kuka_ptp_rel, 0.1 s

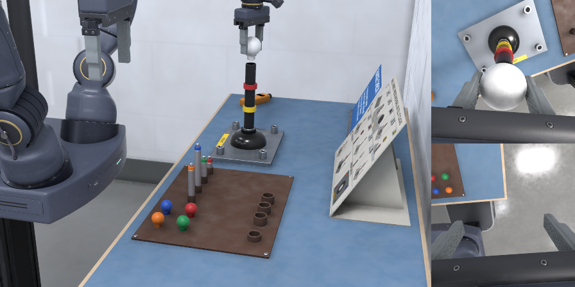R joints -6 2 -11 70 -20 106 -11, 366 -375 1229, 0 0 -100, 0 -100 0, 110. L joints 19 18 -3 72 -18 83 -49, 451 452 1078, 0 0 -100, -48 -88 0, 56. Torso joints 500. Base. Camera 774 -1291 1482, -22 90 -37, 97 24 1

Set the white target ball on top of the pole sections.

L: PTP_REL {A1 0.17, A2 0.15, A3 -0.06, A4 0.66, A5 0.02, A6 -0.84, A7 0.04}
L: GRIP(46.4)
